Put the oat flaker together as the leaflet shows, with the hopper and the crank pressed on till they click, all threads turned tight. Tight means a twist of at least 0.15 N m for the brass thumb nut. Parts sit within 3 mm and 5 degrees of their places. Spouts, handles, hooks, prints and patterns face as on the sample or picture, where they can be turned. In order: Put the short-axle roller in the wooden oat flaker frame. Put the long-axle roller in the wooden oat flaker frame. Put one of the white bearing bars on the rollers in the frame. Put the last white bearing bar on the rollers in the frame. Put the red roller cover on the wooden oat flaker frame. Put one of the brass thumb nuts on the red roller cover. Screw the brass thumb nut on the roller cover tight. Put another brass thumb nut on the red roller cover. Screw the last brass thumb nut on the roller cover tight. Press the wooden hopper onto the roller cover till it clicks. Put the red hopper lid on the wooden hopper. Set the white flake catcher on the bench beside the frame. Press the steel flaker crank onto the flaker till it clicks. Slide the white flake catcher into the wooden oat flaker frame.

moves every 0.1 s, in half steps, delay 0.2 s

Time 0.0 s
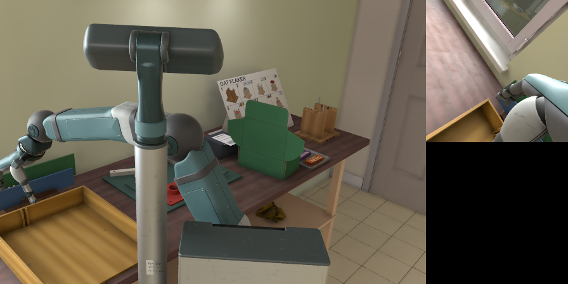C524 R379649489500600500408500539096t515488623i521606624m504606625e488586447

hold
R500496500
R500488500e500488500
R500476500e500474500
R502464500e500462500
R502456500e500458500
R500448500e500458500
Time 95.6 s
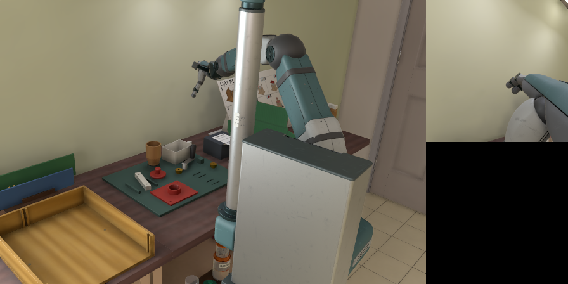C524 R486613639451580534503462593096t515463606i521629607m504630608e549556518

B479500504
B487500503
B495500502
hold
hold
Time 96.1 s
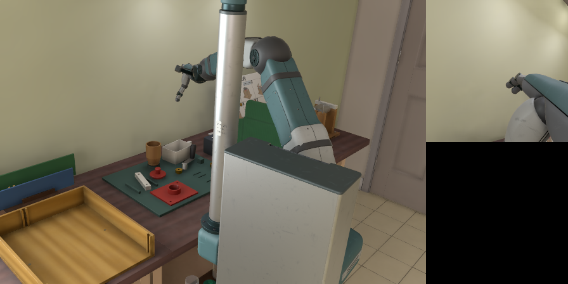C524 R474613626450580533501462593096t515463606i521629607m504630608e539556507

hold
hold
hold
hold
R484536488495494493500t500506506i500495505m500491508
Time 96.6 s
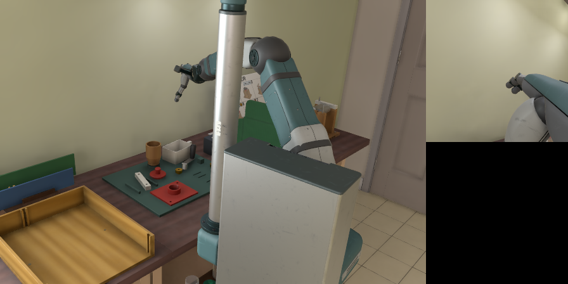C524 R473613626450580533501462593096t515463606i521629607m504630608e539556507

R469572478492490485500t500511509m500490509
R463588476490488483500i500494505m500495504
R461588475490488483500t500502502i500493505m500496503
R462586472490486483500t500500499
R462586472490486483500t500499499m500498502
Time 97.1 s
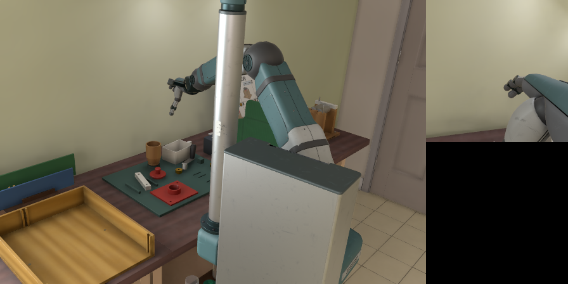C524 R467628622457587524491469594096t515473615i521624613m504622615e535560509

R462588472490486483500t500501501
R463586474492486485500
R462586472492486485500t500499499i500499500
R463586474490486483500t500499499i500499501m500499500
R460586473490484483500t500500499i501500500
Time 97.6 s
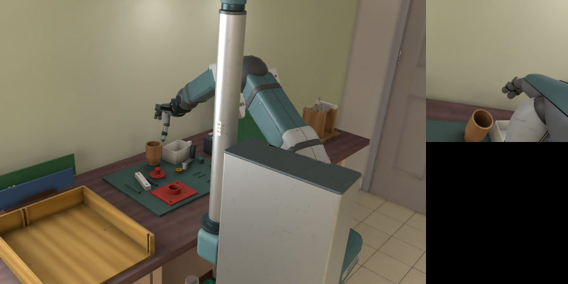C524 R457652614468594512474480594096t515473615i521619616m504620617e527570514

R460586473492484483500t500502501m500500499
R462586472492484485500m500501500
R463584474492486485500
R469570480492488487500
R476554483495490491500
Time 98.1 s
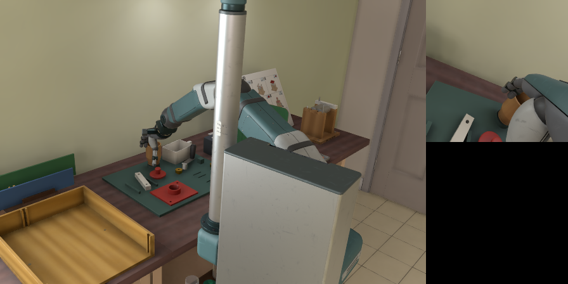C524 R448677606483599499458493590096t515474615i522619616m504620617e519585518

R486534488497494494500
R491520493500496496500
R496508497
R498502498500500500500
hold
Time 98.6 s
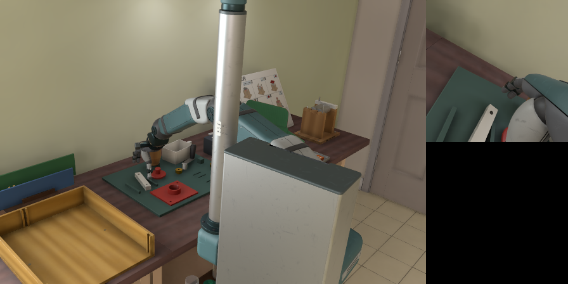C524 R443688603491599495451500587096t515474615i522619616m504620617e514597519

hold
R502520500
R502540500
R502544500
R500536500
R500524500
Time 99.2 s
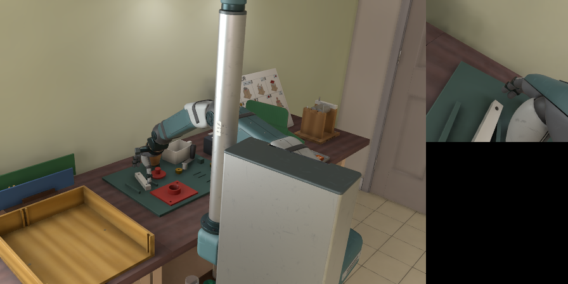C524 R443694603490599494451500587096t515474615i522619616m504620617e513600520

R500514500
hold
hold
hold
Rt500508505i500489507m500487507
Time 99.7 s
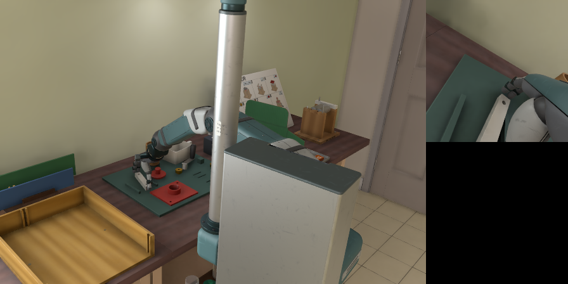C524 R443698603490599495451500587096t515474615i522619616m504620617e513604521

Rt500512507
Ri500488507m500488507
Rt500505503i500498501m500497501
Rt500498498i499497501m500501499
Rt500502499i499494502m500500499
Rt501505500i499492502m500498500
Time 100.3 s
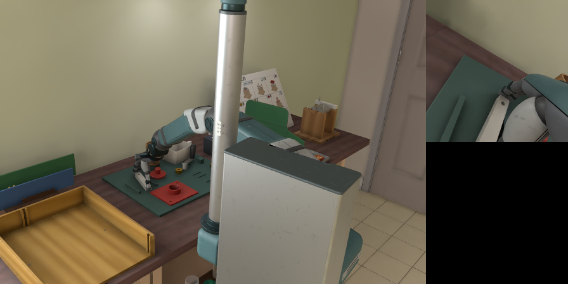C524 R443698603490599495451500587096t515480620i522612621m504611623e513604521

Ri500493502
Rt500507503i500491503m500495502
hold
hold
hold
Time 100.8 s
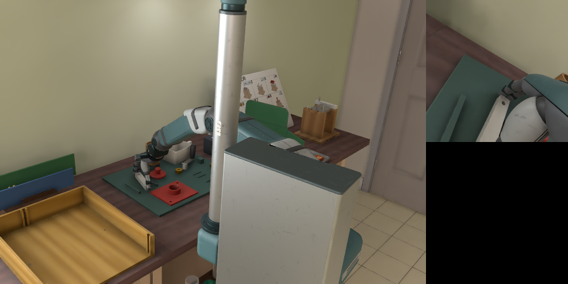C524 R443698603490599495451500587096t515481619i521610622m504610623e513604521

hold
R500476500
R500448498500500500500
R499424488504500503500
R497412476509498507500
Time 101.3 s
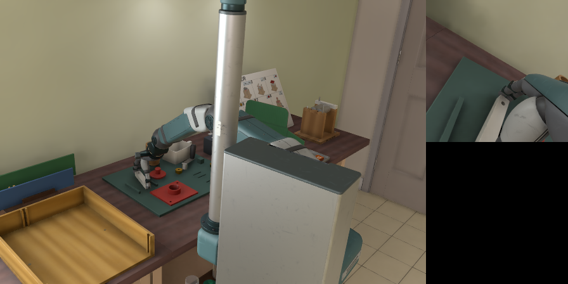C524 R443695603490599495451500587096t516482620i521611622m504610624e513603520

R496402466511496509500
R495398458513496510500t498506501
R495396456516496512500
R494396454516494514500
R494398454516494514500
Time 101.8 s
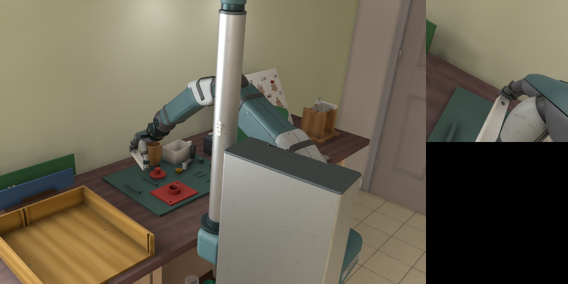C524 R442667594480598506449485585096t515482620i521611622m504610624e518574510

R494398454516494512500
R494398454516494512500
R492398455514494514500
R492398455514496514500
R493398457514494514500
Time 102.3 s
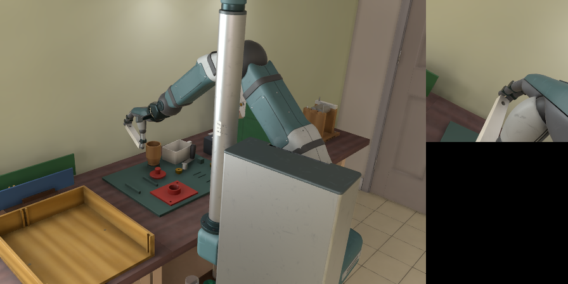C524 R440638582467592520448465578096t515482620i521611622m504610624e526554496

R492400455516494514500
R495402456514494514500
R496418464512496513500
R495438472509496509500
R496460482505498505500
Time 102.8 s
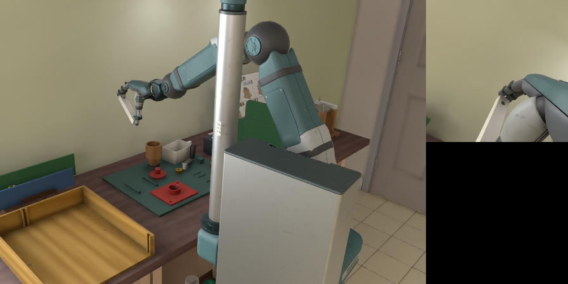C524 R438614572455584529450449570096t515482620i521611622m504610624e533544485

R499478488502498504500
R499490494
hold
hold
hold
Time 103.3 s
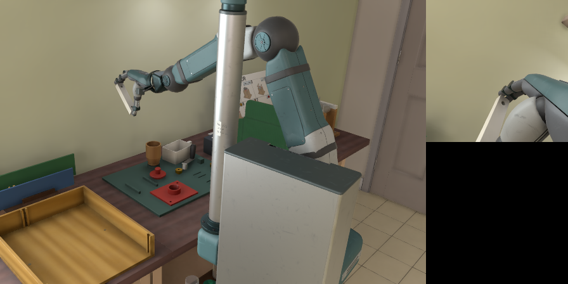C524 R437606569451581532451445568096t515482620i521611622m504610624e537541480

B500500499
B500500489
B500500472
R502500502 B500500454
R504498503500500500500 B500500445
B500500445
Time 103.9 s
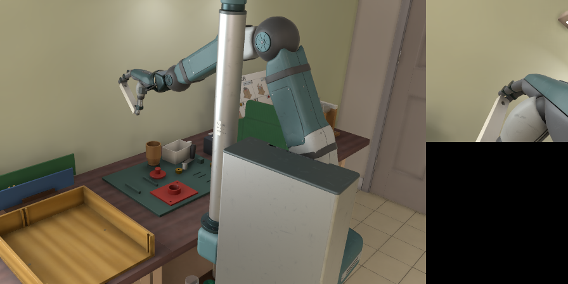C524 R442606573453581533454445569096t515482620i521611622m504610624e538541481

B500500454
R500500498 B500500470
R498500498
B503500500
R498500498 B507500503
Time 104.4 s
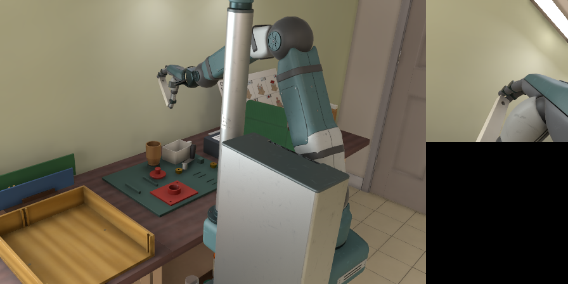C524 R468606591459581541467445576096t515482620i521611622m504610624e545541483

B512500502
B516500502
B520500502
B524500503
B529500503
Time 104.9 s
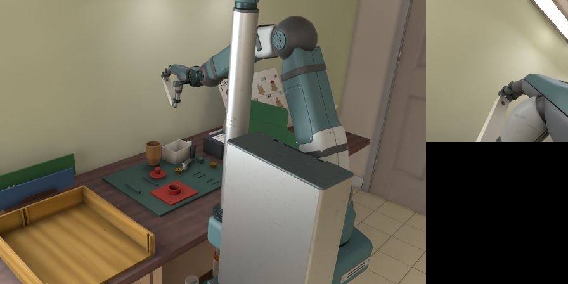C524 R470606594459581541467445576096t515482620i521611622m504610624e549541486

B533500504
B536500504
B540500504
B544500505
B548500505
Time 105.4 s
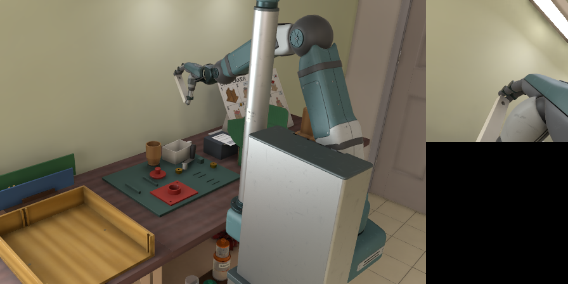C524 R482606605459581541466445576096t515482620i521611622m504610624e564541500

B551500506
B554500506
B557501506
B560501506
B562500505
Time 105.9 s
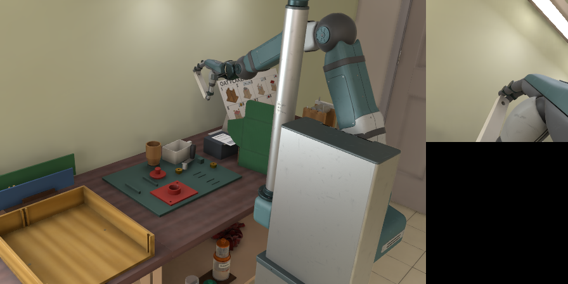C524 R500606621458581540464445575096t515482620i521611622m504610624e585541518

B565500505
B567501507
B569501508
B570501506
B571500506
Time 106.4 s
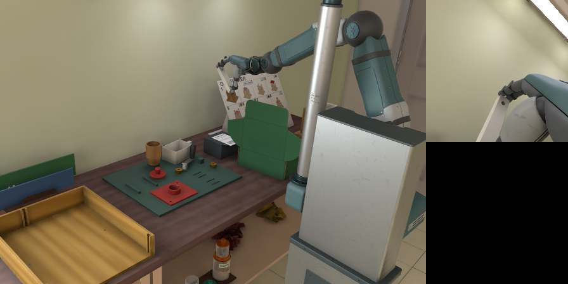C524 R520606640457581539462445574096t515482620i521611622m504610624e605541537

B573501507
B574501508
B575501507
B575500506
B575500507
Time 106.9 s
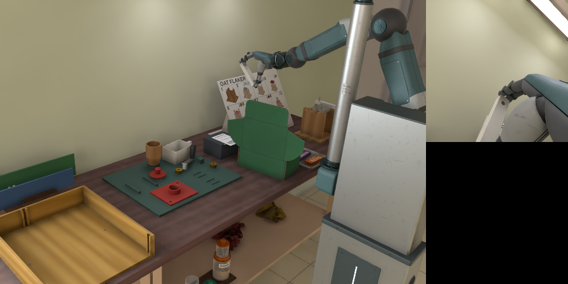C524 R544606665456581537460445573096t515482620i521611622m504610624e632541564

B575501508
B575501509
B574501507
B573500506
B572500506
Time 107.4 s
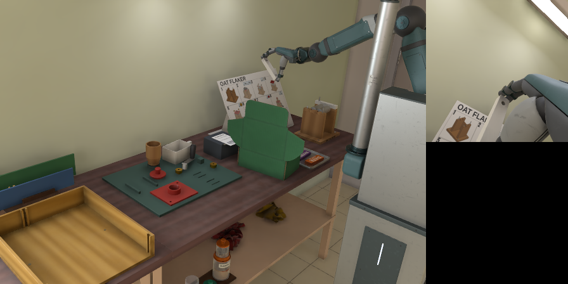C524 R571606694455581536458445572096t515482620i521611622m504610624e665541599

B571500507
B569501508
B567501508
B565500506
B563500505
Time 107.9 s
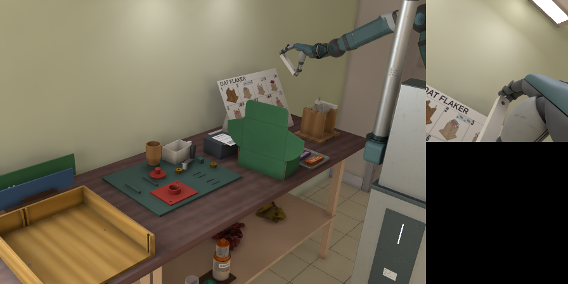C524 R592606717454581535456445571096t515482620i521611622m504610624e685541622

B560500506
B557501507
B554500506
B552500504
B548500504
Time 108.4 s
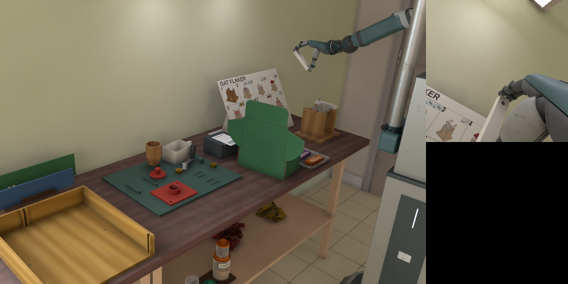C524 R611606740453581534454445570096t515482620i521611622m504610624e706541647

B544500506
B541500505
B537500504
B533500504
B529500503
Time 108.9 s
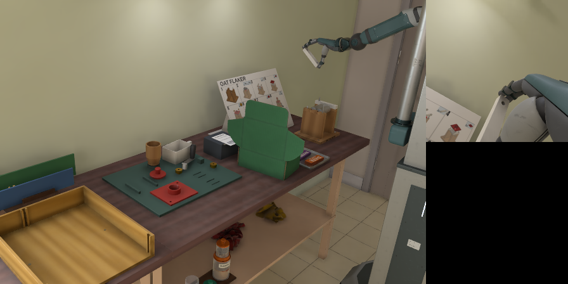C524 R626606758452581533453445569096t515482620i521611622m504610624e722541666

B526500503
B521500502
B517500502
B512500501
B508500501
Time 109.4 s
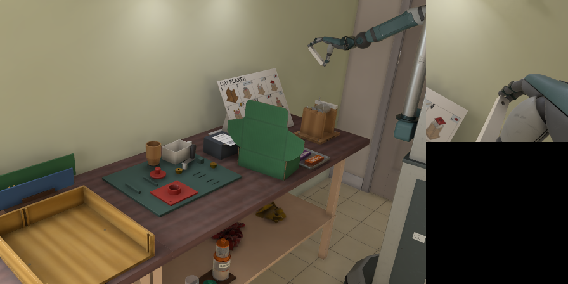C524 R635606769452581532453445568096t515482620i521611622m504610624e733541679

hold
hold
hold
R497536474491496491500
R494574452481494480500
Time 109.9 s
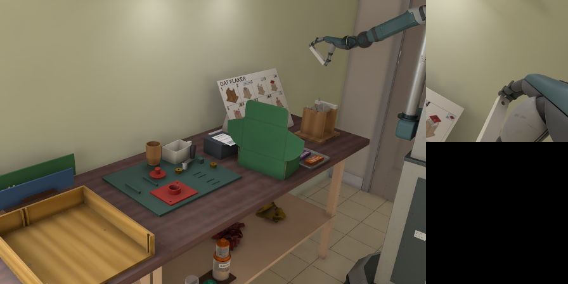C524 R636606771452581532452445568096t515482620i521611622m504610624e734541681

R491588443479492476500
R491588441479492476500
R491588441479490474500
R491588441479490474500
R489588441479490476500
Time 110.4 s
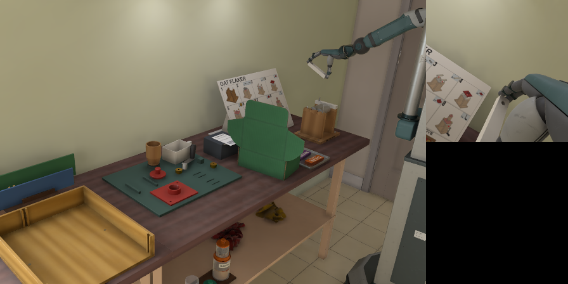C524 R635627758466593515439466572096t515482620i521611622m504610624e729543682

R489586443481492476500
R492570451483492480500
R493552463488494483500
R495534474493496489500
R498520484495498495500
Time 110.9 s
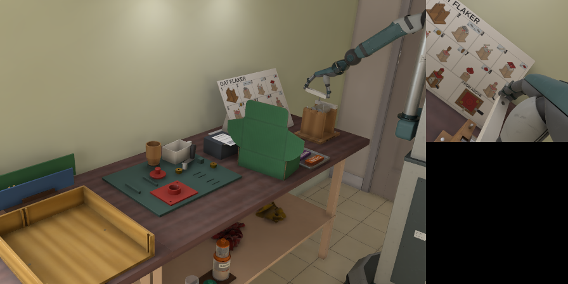C524 R633648744485599498430491571096t515483620i521611622m504610624e722548683

R499508492
hold
hold
hold
R500500500500500498500
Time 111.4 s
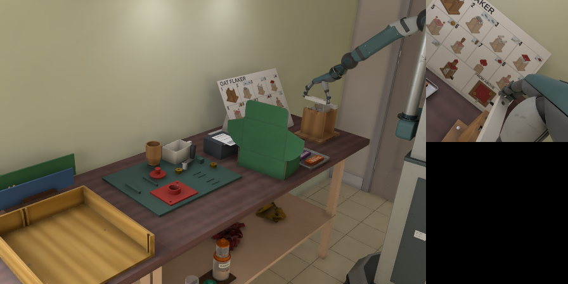C524 R633653740491599494428498569096t515483620i521611622m504610624e719550684

R500504500
R500508500
R502512500500500500500
R502512500
R500512500
R500512500t499504501i501490504
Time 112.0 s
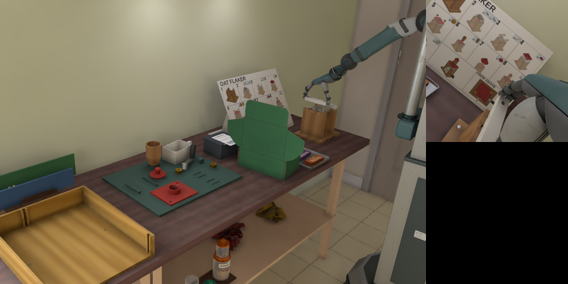C524 R633655740491599493428499569096t515483620i521611622m504610624e718551685

R500512500
R502508500
hold
hold
hold
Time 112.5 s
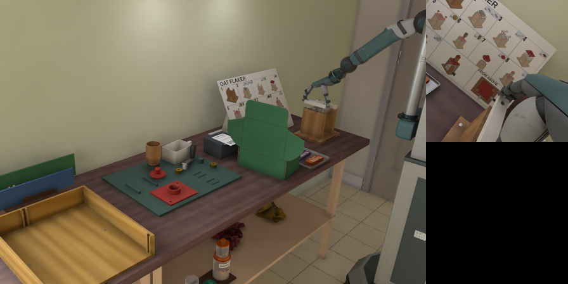C524 R633658740491599493428499569096t515482619i523610622m504610624e717552686

hold
hold
hold
R502500500t500506502i499491503
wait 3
R500500500
R500502500500502502500
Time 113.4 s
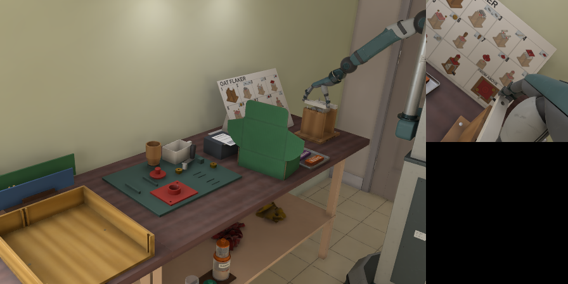C524 R633658740491599493428499569096t515482620i522611622m504610624e717552686

R500508500
R500512500
R500514500
R500512500
R500512500
R500512500
